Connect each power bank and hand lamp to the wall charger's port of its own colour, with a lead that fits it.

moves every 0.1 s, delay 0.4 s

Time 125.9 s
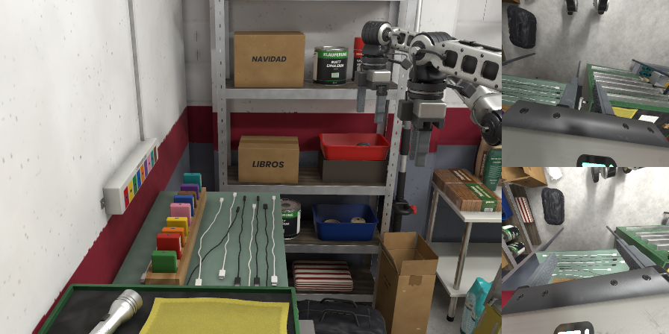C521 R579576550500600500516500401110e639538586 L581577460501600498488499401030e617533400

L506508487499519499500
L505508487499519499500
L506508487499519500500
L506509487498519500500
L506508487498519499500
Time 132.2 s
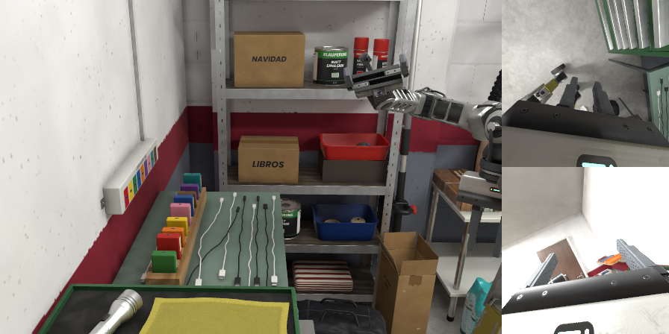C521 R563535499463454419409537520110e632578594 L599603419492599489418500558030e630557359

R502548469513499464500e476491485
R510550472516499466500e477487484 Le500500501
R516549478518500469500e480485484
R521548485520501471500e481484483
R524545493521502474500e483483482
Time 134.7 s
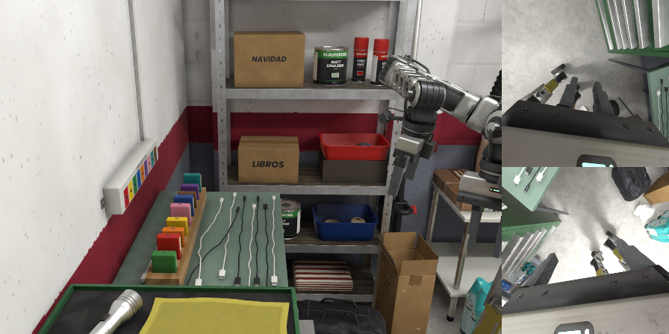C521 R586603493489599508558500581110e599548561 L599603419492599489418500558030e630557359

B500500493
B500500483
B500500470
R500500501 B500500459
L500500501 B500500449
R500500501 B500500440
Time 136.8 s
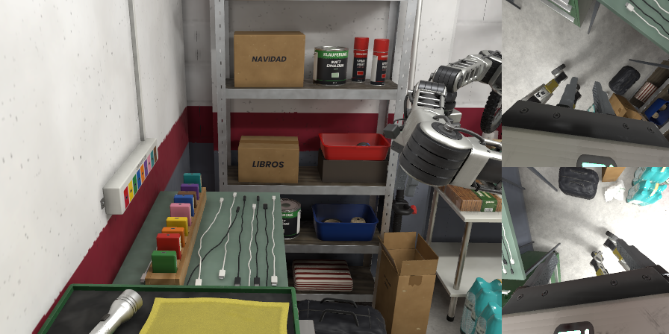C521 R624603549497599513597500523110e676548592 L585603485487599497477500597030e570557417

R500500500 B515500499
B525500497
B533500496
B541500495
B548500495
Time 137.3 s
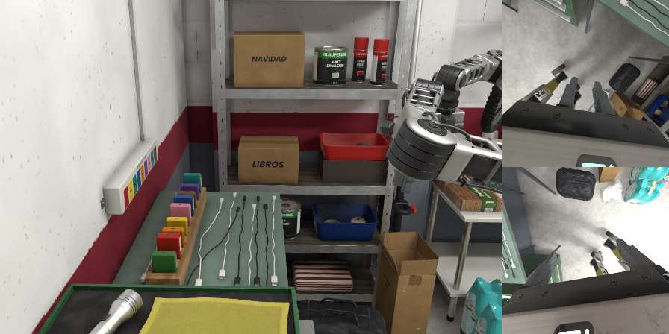C521 R626603552497599514598500520110e682548592 L584603489486599497480500598030e566557424

B554500494
B559499493
B563499493
B566499492
B568500492
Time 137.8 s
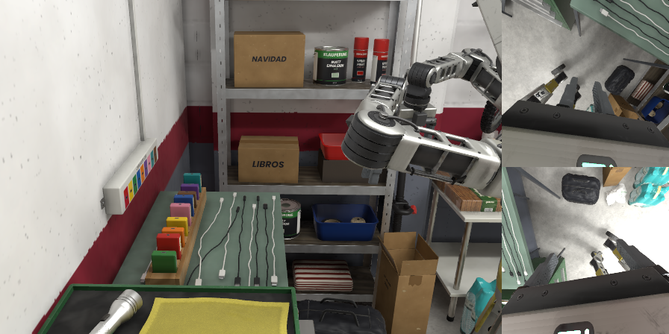C521 R609603565497599514598500519110e668548603 L567603503486599497481500598030e550557436

B570500492
B569500492
B568499492
B565499493
B561500493
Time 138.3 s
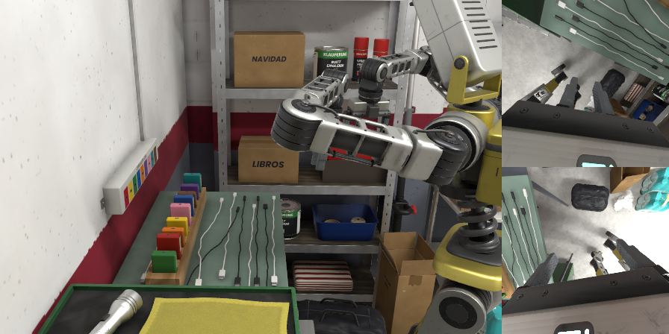C521 R583603587498599514599500516110e643548623 L538603526486599498484500599030e520557459

B557500494
B551500494
B544500495
B537500496
B529500497
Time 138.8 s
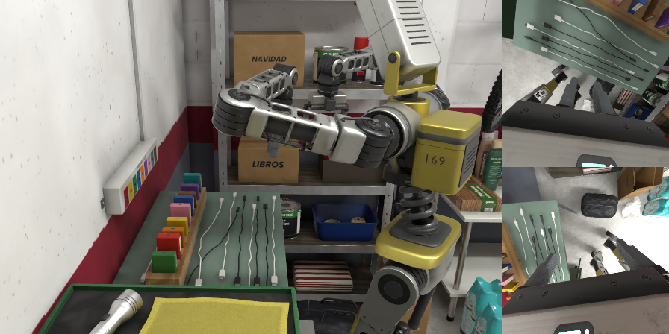C521 R556603610498599514599500513110e617548644 L510603551487599498487500599030e490557485

B520500498
B511500499
B504500501
B503500509
B505500523
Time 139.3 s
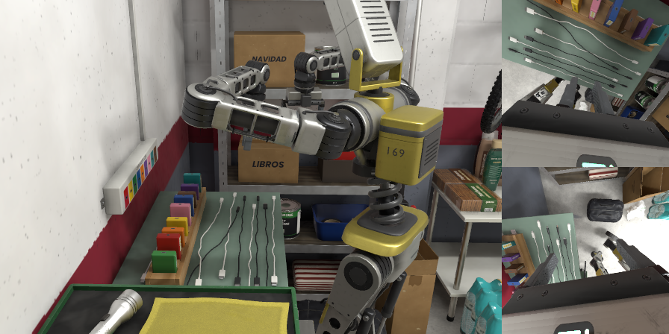C521 R541603624498599514599500511110e601548658 L494603565487599498489500599030e471557501

R498500500 B509500537
L499501499 B512500548
B515500558
B516501566
B517501571
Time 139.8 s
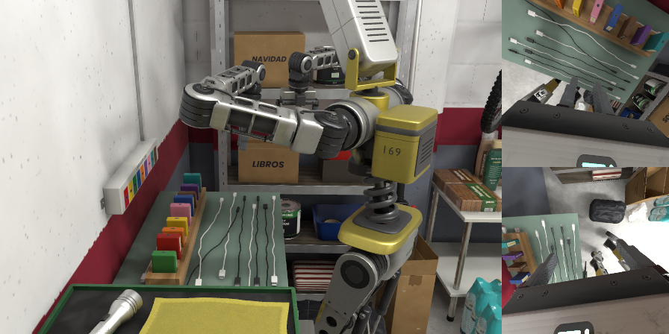C521 R535603623497599514599500516110e595548661 L491603563486599497484500599030e469557500

R499500499 L499500499 B518501574
B518501574
B517502572
B516502567
B515501560
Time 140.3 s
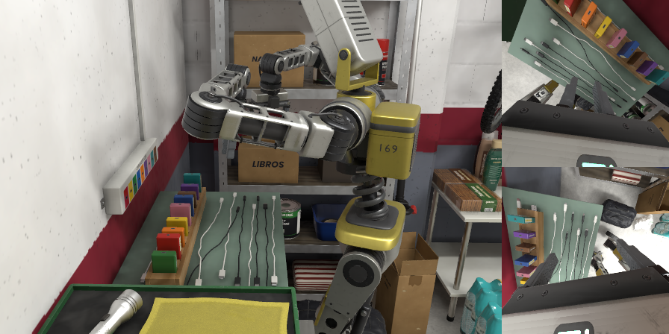C521 R510603613494599513592500539110e561548664 L481603544487599495461500592030e475557479

B512500551
R501500501 B509500540
L501499501 B506500527
B503500514
R500500502 L500500502
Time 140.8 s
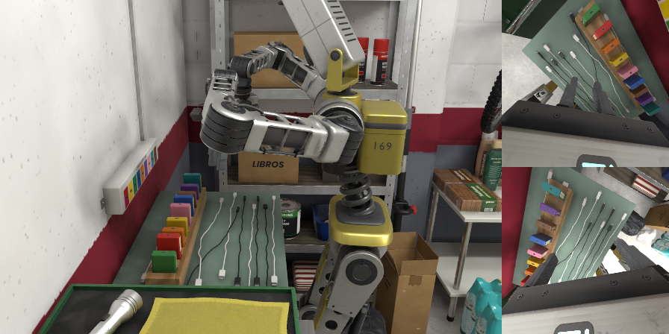C521 R486603596492599511580500561110e521548658 L476603522489599492439500579030e487557456

hold
L500500500
hold
R500500499
hold
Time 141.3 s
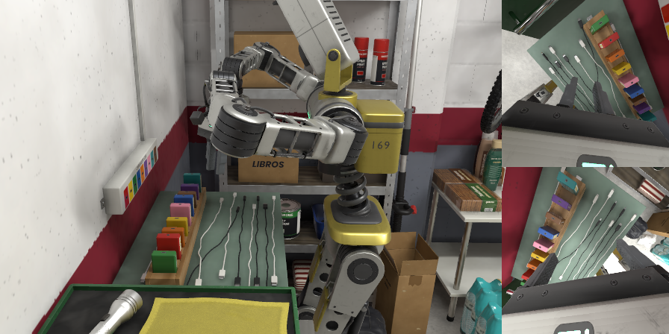C521 R480603591491599510575500566110e509548653 L476603516490599491434500575030e492557450

hold
R499501501500501500460 L499501500500499500534
R493504507499503500460 L492504497503497499500
R485507515498506499460 L484507494506494497500
R477511523497509499460 L476511491509490496500
R472514528497512499462 L471514490510487495500
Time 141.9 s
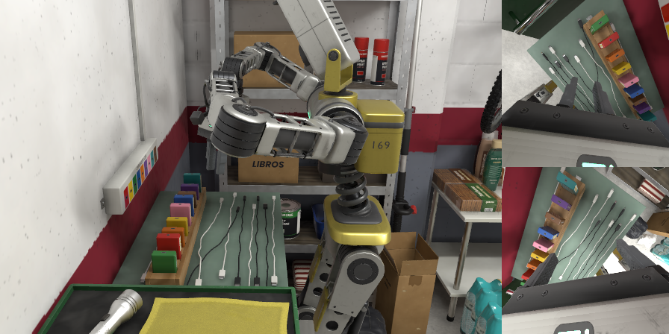C521 R481603591491599510575500566110e509548654 L476603516490599491434500575030e492557450

R470516530496513499500 L468514489511486495500
R469515531496513499500 L468514489512486495500
R469515532497513498500 L468515488512486495500
R469516531497513498500e501508503 L467515488512486495500
R469516530496513499500e500507502 L467515489512486495500e502510497
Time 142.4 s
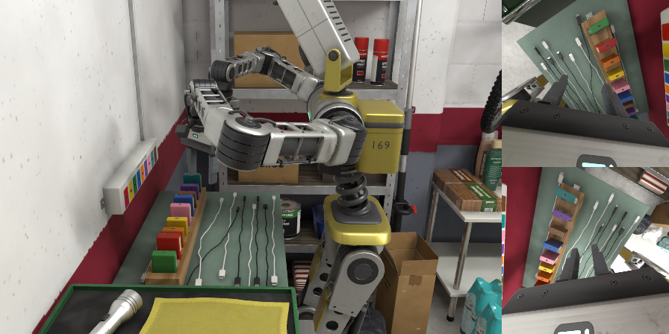C521 R472608600493600507583501555024e512554658 L466607513496600502424496565064e494563445

R469515531496513500500 L468515489512486495500
R470515531497513499500 L468515488511486496500
R469516530497513499500 L467515488511486496500
R469516530496513499500 L467516489512486495500
R470519529496513499500 L468519491512487495500
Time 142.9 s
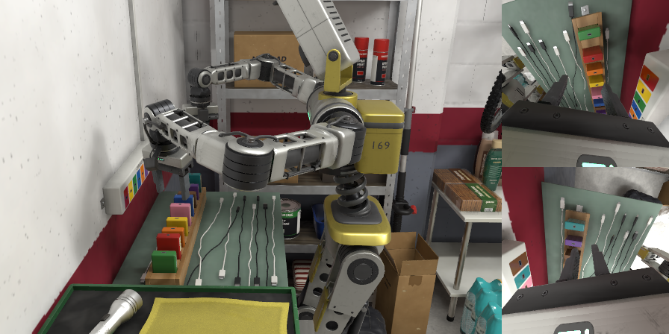C521 R455616617498600501594502533024e513560661 L448616507504597524409493541064e496570442

R471529524497512499500 L470528495511488495500
R473539516498510499500e482518482 L473538499509489496500
R481547504498507500500e484520484 L481547505506492498500e491521515
R489550493 L490550511503496499500e494522515
R495548488 L496548513e495520515
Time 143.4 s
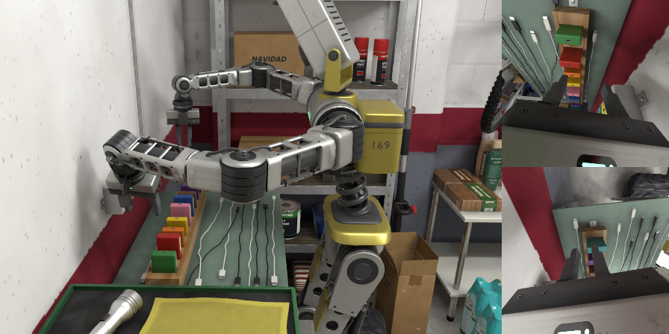C521 R438625634500600494600501509024e507566658 L431624501504589546401496515064e494578444

R497543487 L498543512
R499531490 L498531509
R499519493 L499520506
R499508497 L500509503
R500503499
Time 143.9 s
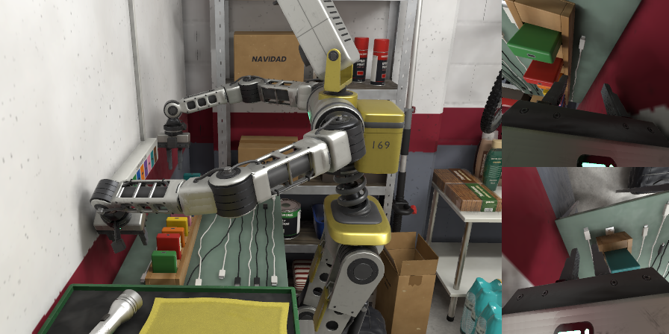C521 R430650636500600491600500498024e499578650 L422649504502584555400501503064e489590453

hold
hold
hold
hold
R501509500 L500509499500500500494
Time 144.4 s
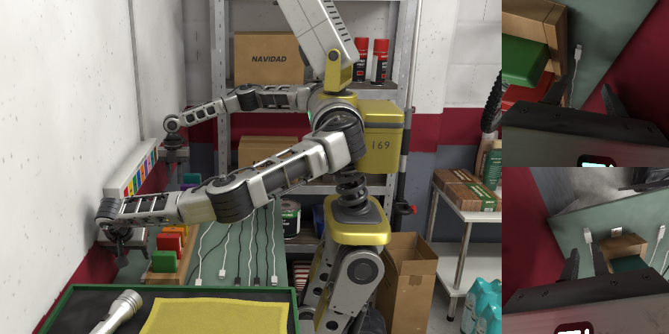C521 R429660632500600491600500498024e497583647 L422659507502584555400500503064e488594457

R501519500 L500518498
R502524499500501500500 L500522498499500500500
R502521499 L500520498
R504517500 L500516499
R504512500 L500513500
R503506500 L500507500
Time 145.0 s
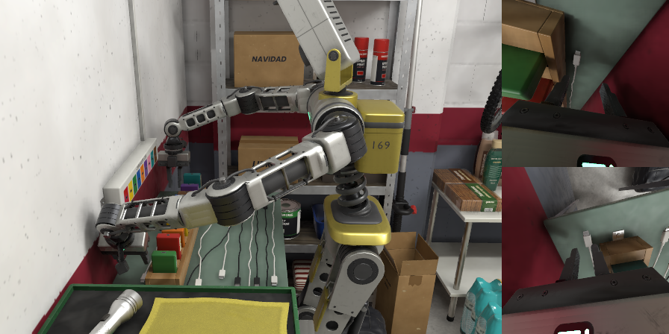C521 R429665633500600491600500498024e497585646 L422664506502584555400500503058e488596459

L500503500500499500507
hold
R500500500
hold
hold
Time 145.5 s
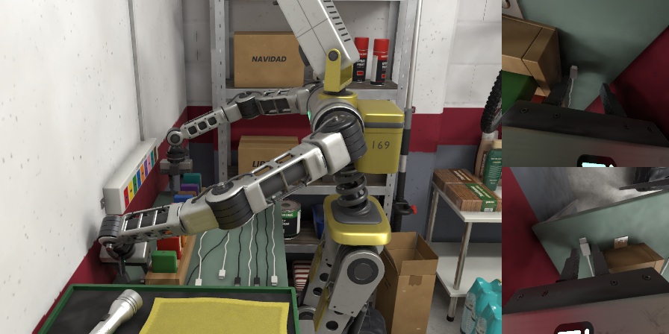C521 R431672632499600491600500497024e498590646 L422670506502584554400500503058e487600462

hold
R500503500 L501505501500501501500
R500506500501499499500 L501509501501501501500
R500507500 L501508501
R500507500
hold
R500502499500500500476 L500501500500500500460
L500501500500500500460
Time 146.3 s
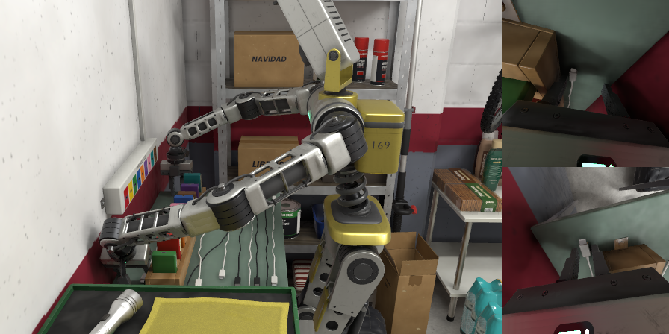C521 R431673632500600492600500498024e497590645 L422672506501584554400499503064e488601462

L500501499499500500460
L500500500499500500474
L500500500500500500500
hold
hold
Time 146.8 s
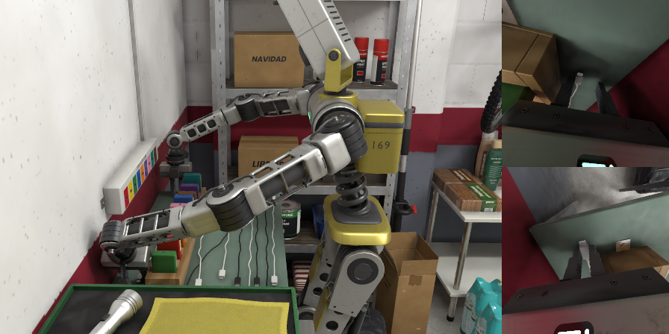C521 R431674632500600492600500498015e497591644 L422673506501584555400500503026e487602463

hold
R501487500e501489505 L500486500
R501471500e503480511 L500471500
R500455500e505474514 L500457499e501476482
R501449500e506472513 L500450500e501473483
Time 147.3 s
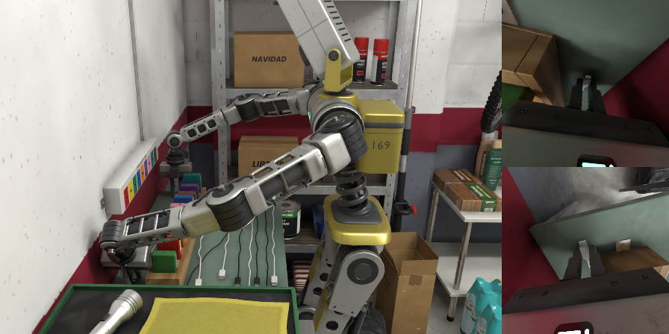C521 R431674632500600492600500498015e497591644 L422673506501584555400500503011e487602463

R500445500e506471511 L500446500e501474485
R503446500e507473511 L503448500e502475486
R513451501 L515453501e510479479
R526459502 L529461502e518483472
R539476503 L543477503e526488467
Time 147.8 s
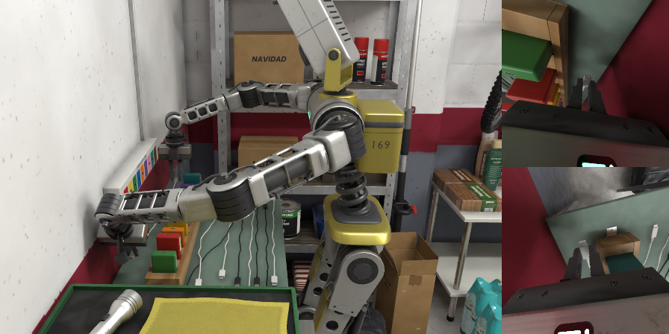C521 R431657632500600492600500498015e499581649 L422656506501584555400499503011e488593456

R546491504499501500500 L552491504
R549500504 L556499505500501499500
R550502503 L556502505
R549509503 L554509504
R545518503 L551518504
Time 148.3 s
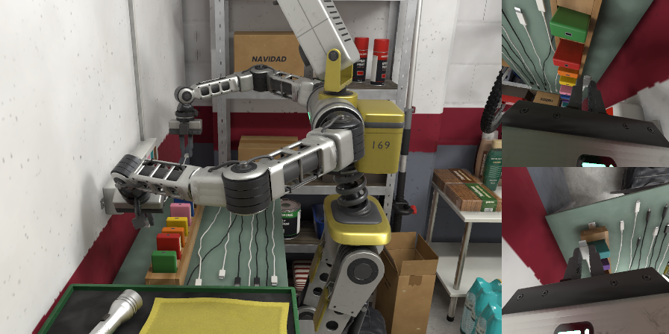C521 R441634633500600492600500498015e509569660 L433634507501584554400499502011e496582442

R536533502e526507511 L540532503
R525546501 L527543502e510509496
R513553501 L515551501e500511502
R506554501 L507552500
R503550500 L504548500
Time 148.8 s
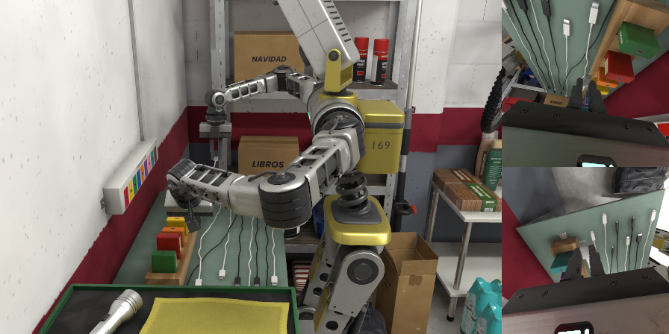C521 R470639635499600491600500497015e531571673 L465639509501584554400500503011e513582429

R503544500 L502542499
R502533500 L501532499
R501522500 L501521500
R500510500 L500510500
L500503500
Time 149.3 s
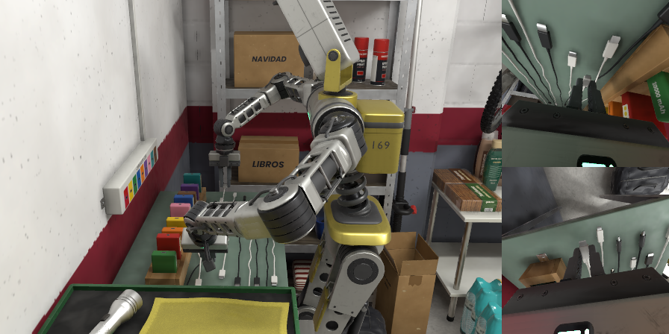C521 R476667635500600491600499497015e531577673 L471665509502584554400500503011e514589429

hold
hold
R500503500499500500511 L500500500500500500511
hold
hold
hold
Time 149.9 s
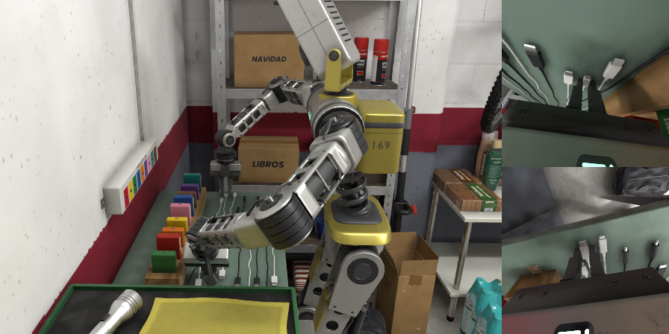C521 R476674635500600492600500497015e528581672 L471673509502584554400500503011e513593431

R502499500503500499503 L499497501497501500500
R502491499508501499500 L499491501492501500500
R500485496512500500500 L500488502488500500500
R499486492516500500500 L501490502484500500503
R499490491519500499500 L500494503481500501500
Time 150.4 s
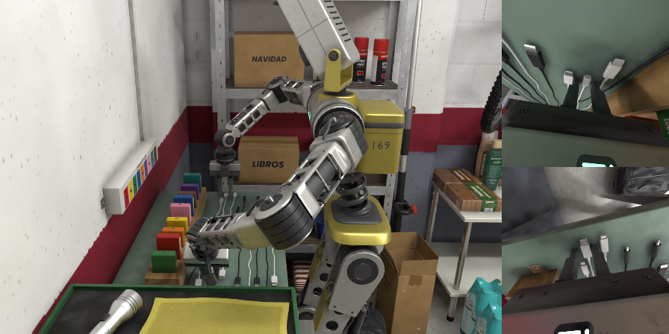C521 R475674635499600491600500497028e528581672 L472673509502584554400500503022e513593431

R499491490519500499500 L499495504481500501500e475494518
R499491490519500500500 L500496504481500501500e473493521
R500492490519500500500e467497475 L500496504481500501500e474496523
R500492490519500499500 L500496505481500500500
R499492490519500499500 L500496504481499500500
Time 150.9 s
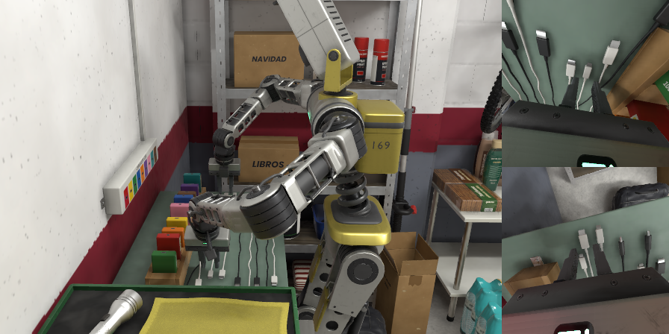C521 R476668632501598519600499497029e520579668 L471668511501596529400500504025e506590435

R499493491517500499500 L500497504481500501500
R500494492515501500500 L500497505481500501500
R500495494512501500500 L501496505481500500500
R500497496507500499500 L500496505481500500500
R500499498503500499500 L500496504481500500500
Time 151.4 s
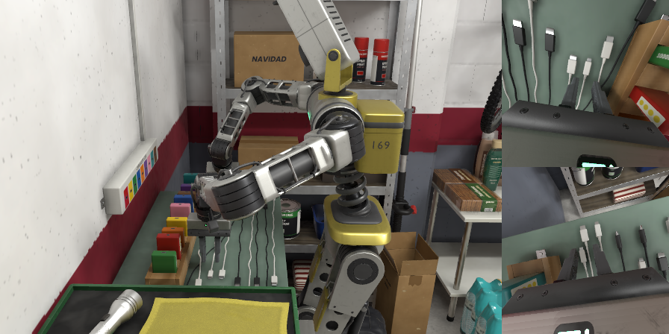C521 R475664626502585552600500497029e503579654 L471666513500600494400500504025e492589449

R501500500501500500500 L501497504481500501500
L501497505482500501500e489501539
R500500500 L501497505482500500500e490495542
L500496505482500500500e491489546
L499496504482500501500e494490546
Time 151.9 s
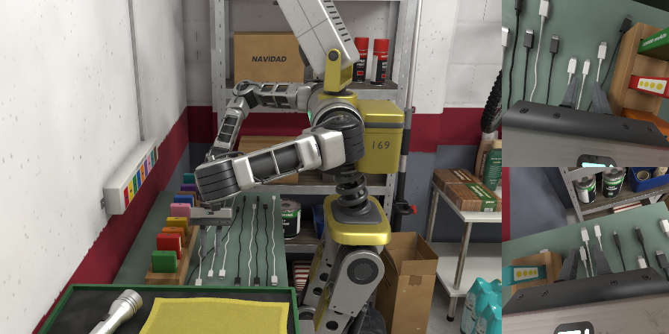C521 R475662624503577564600500496029e496580645 L471664515499591459400500504025e481589468

L500497503484500501500e498496537
L500498503489500500500
L500498502493500500500
L500499501496500500500
L500500500498500500500
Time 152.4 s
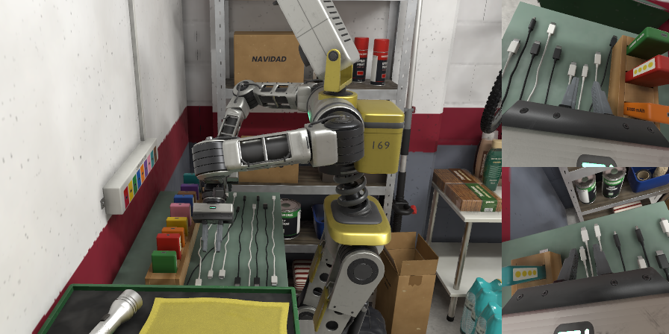C521 R475662624503577564600500496029e496580645 L471662518497572431400500504025e476586492

L500500500
hold
hold
hold
hold
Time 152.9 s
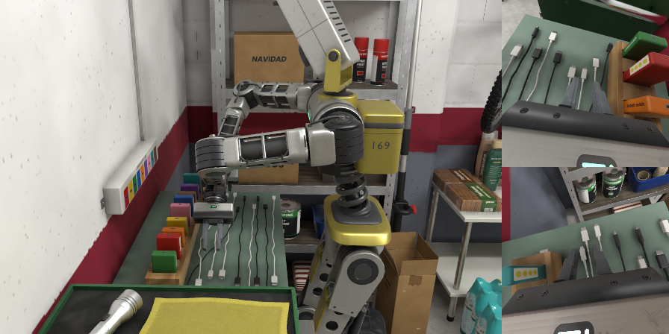C521 R475662624503577564600500496029e496580645 L471661518497564424400500504025e477587499

R501508512500499500495 L500508489500500500495
R501516524 L500516478
R501519527e509503512 L501520475499500500500
R501518524e508504510 L500519478
R501517516500499500500e507511507 L500517485
R501515509e507515506 L500513492
R500508503e504509503 L500508497
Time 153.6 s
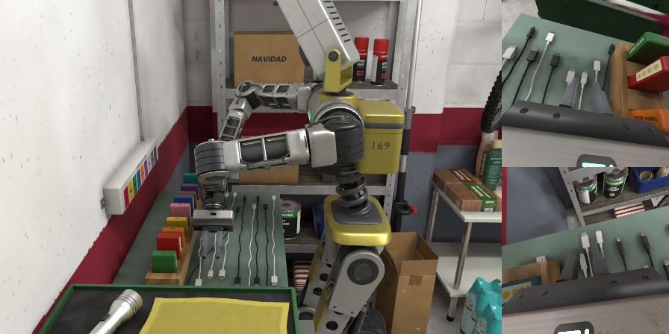C521 R476666630502577564600500497024e498582648 L471666512497564423400500504025e477588496

Re501504500 L500503499
R500502501
hold
R500502501500500500477 L500501500500500500480
hold
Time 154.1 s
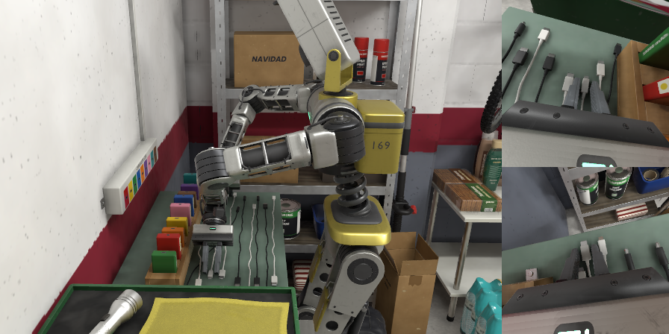C521 R476673636502577564600500498024e501586651 L472672507497564423400500504020e478592493

hold
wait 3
R500488499 L499487502501500500500
R500473497 L499473505502500500500
R499461495500497500500 L500462511507500500500
R500458495500494500500 L501458516512500500500
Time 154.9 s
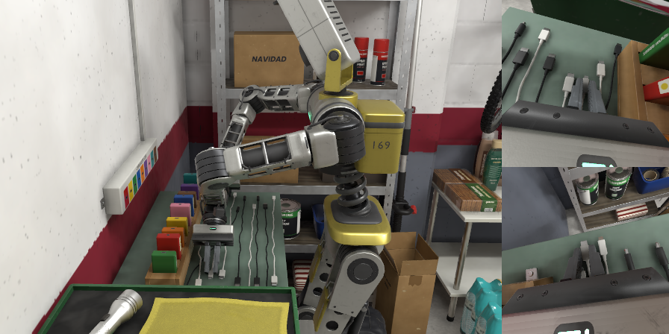C521 R476673636502576565600500498015e501586651 L472672507497564423400500504011e478592493

R500457495500493500500 L500458519516500499500e499466480
R499458495501491500500e504485504 L500461521517500499500e501460485
R496461495501489500500e506477505 L499466523518499499500e502466488
R495465496500488499500 L498471524518499499500e504477484
R493466495500487499500 L496475525518500499500
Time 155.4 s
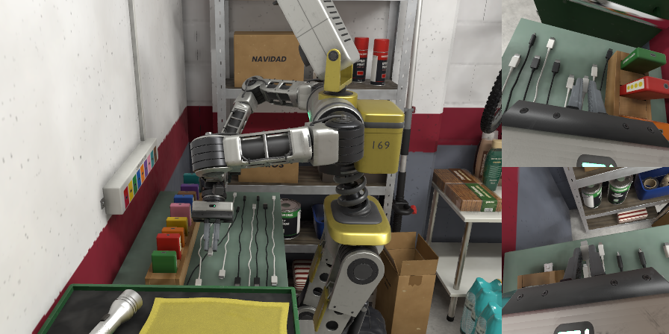C521 R476656634498577564600500504015e504578655 L472655512497574432400499504011e476582487

R492469494500485500500 L496480527518500500500
R491471494500484500500 L495482528518500500500
R490472494500484500500 L494484528518500499500
R490472494500484500500 L494485528518500499500
R489473495500483500500 L494487529518500500500e501508492
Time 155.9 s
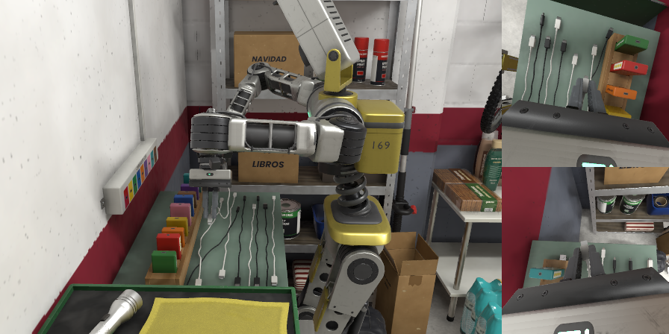C521 R473636631484577562597500526015e508567658 L471639525498592461400500504011e477567479

R489475495500483501500 L493488529519500500500e501510493
R488477494500482501500 L492490529518499499500e501509494
R488480494500482500500 L490491528517499499500e501509494
R487482495500482500500 L489492527517500500500e501507495
R487486495500482500500 L488494525516500500500
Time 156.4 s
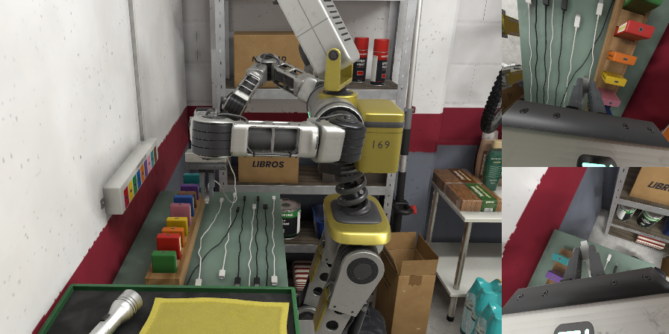C521 R468620628465577554584500554015e514559662 L468630541499600494400499504011e479567474

R487488495500482500500 L487496524516500500500
R487491495500482500500 L486498524515500500500
R486493495500482500500 L485499523514500500500
R486496495500481500500 L484500522513500500500
R486499495500481500500e512503507 L483502521513500500500
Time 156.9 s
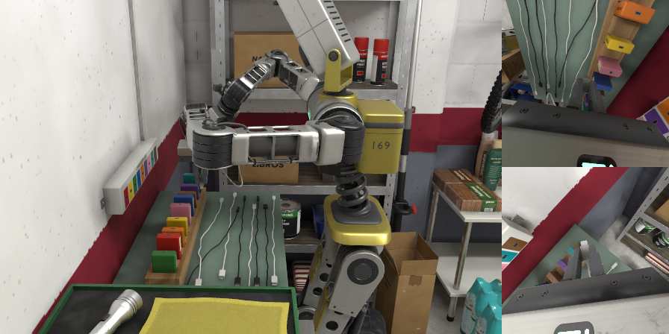C521 R461611625449577539561500579015e522556666 L462626556501597525400500503011e479572472

R486500496500482500500 L483504521513500500500
R485500496500482500500 L483505522512500500500
R484501496500483500500 L483509525512499500500
R483501496499484501500 L485514528511499500500
R483502497499489500500 L490521528507500500500
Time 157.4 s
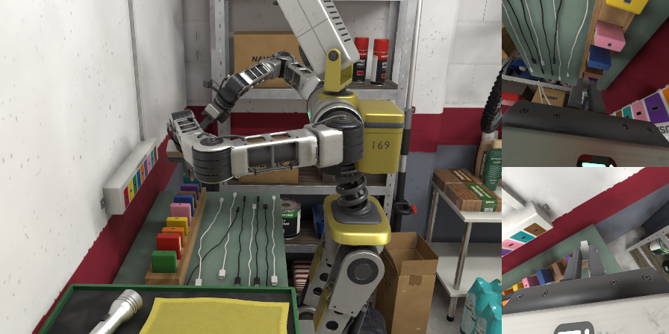C521 R453608623439577519530500595015e528558670 L453626568501587549400500503011e478579473

R485502499500494500500 L495525526504500500500
R489502500 L498523520
R493501500 L500516513
L501507507
R499500500
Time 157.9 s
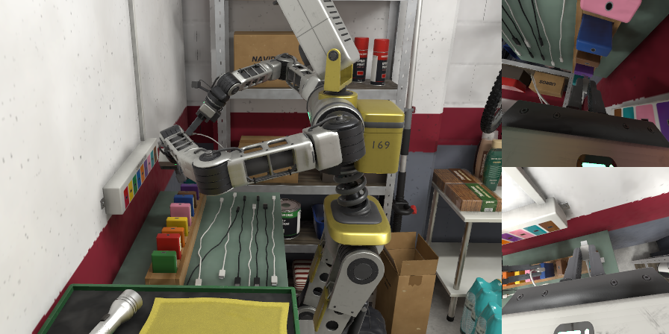C521 R445608621436577502504500600015e530560672 L446634582502577564400500503011e478590481

hold
hold
hold
hold
L500509500e500501501
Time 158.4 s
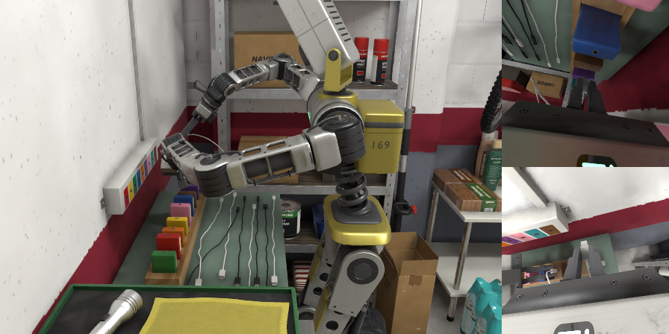C521 R442609621436576502503500600015e528560671 L446640587501576564400500502011e478594488

L501517500
L501518500499500500500
L500514500
L500509500
L500509499
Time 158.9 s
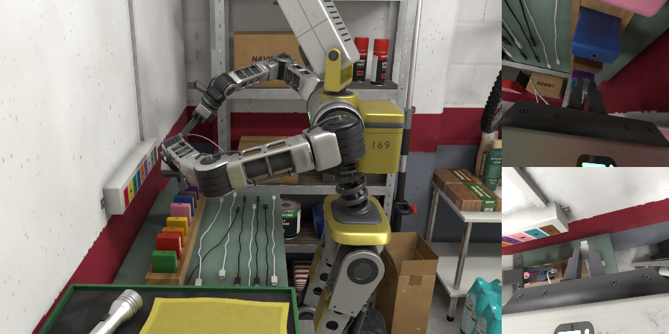C521 R442609621436576502503500600015e528560671 L446641587501577564400500502011e478594488

hold
hold
hold
L500512499497500500500
L500515499
L500516499497500499500
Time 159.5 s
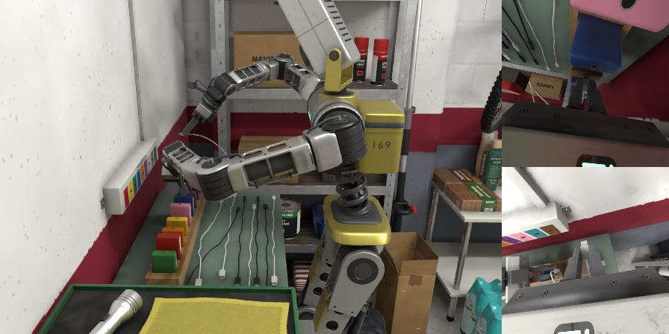C521 R442609621435576502503500600015e528560671 L446645587501576565400499502011e479597488

hold
L500512499
hold
hold
L500514499
L500516499496500500500
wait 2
L500510499498500499500
L500504499499500499500
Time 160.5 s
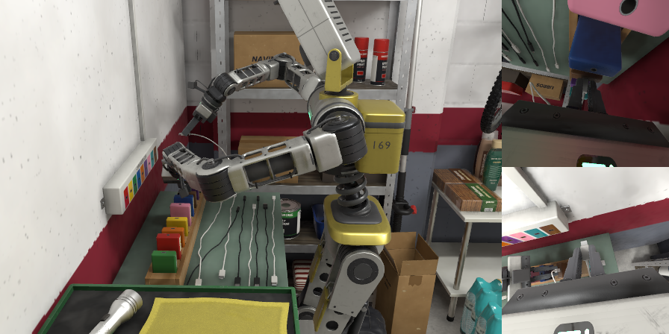C521 R442609621435576502503500600015e528560671 L446646587501576565400500503011e479597488

L500502500
L500501500499500500516
hold
hold
hold
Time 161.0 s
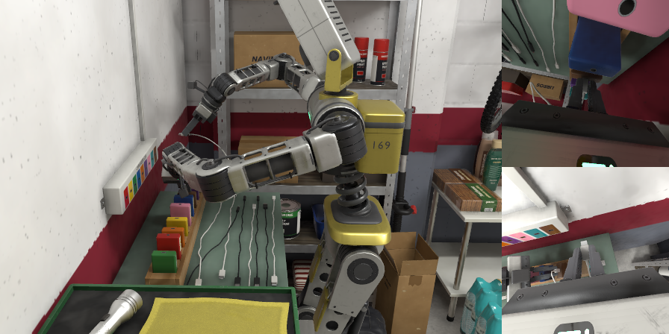C521 R442609621436576502503500600015e528560671 L446646587502576565400500503011e479597488

R499500498 L500498499
R494500486 L500489492
R488500472e474489484 L499479482
R483500460e464484474 L499471472
R481503455e461488469 L500467466498500500500e501479469
R483513464500499500500 L503469462495500500500e502477469
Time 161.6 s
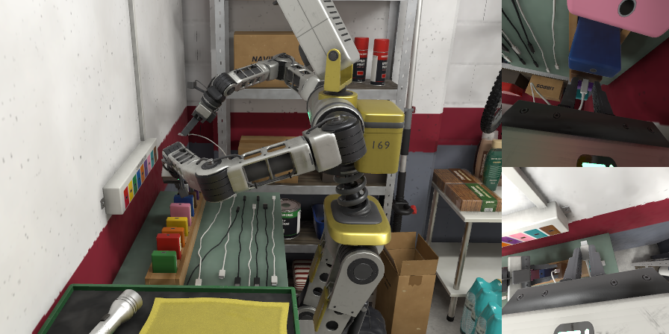C521 R442609621436576502503500600015e528560671 L446646587502577564400500503027e479597488

R486523477 L505473458493500500500e505477468
R491525490 L507478455490500500500e507479470
R495521497500500500500 L508482452488500499500e508480473
R498512500 L508484451488500500500e510480473
L508485451488500500500e511481475
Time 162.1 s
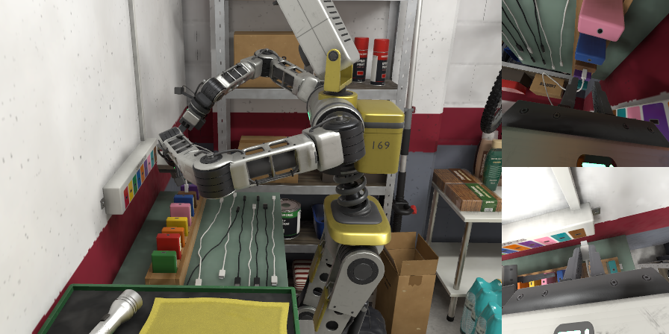C521 R433611602436577502502500600015e510555658 L446631572501579561400499502027e479588474

L509485451487501500500e511482477
Re500501500 L509485451487501500500e513482479
L508485451487500499500
L507485453487500499500
L507487459489500500500
